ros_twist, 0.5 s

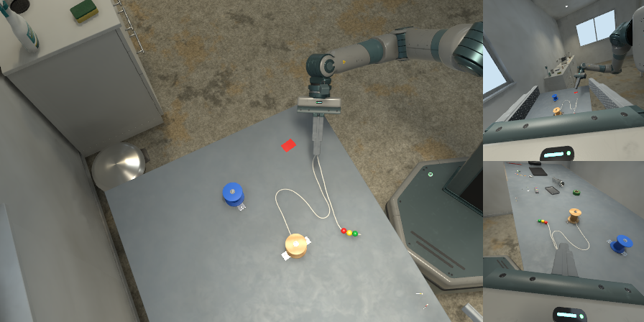R 390 -484 926, 66 47 -58, 57 -82 0, 0. L 543 67 1239, -18 -98 -7, -97 19 -16, 128. Camera 929 -123 2305, -24 -34 -91, -65 75 -11

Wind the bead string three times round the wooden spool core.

right_twist: {linear: {x: -0.025, y: -0.030, z: -0.111}, angular: {x: 0.00, y: 0.00, z: 0.01}}
right_gripper: {position: 0.040}
left_twist: {linear: {x: 0.000, y: 0.000, z: 0.000}, angular: {x: 0.00, y: 0.00, z: 0.00}}
left_gripper: {position: 0.128}
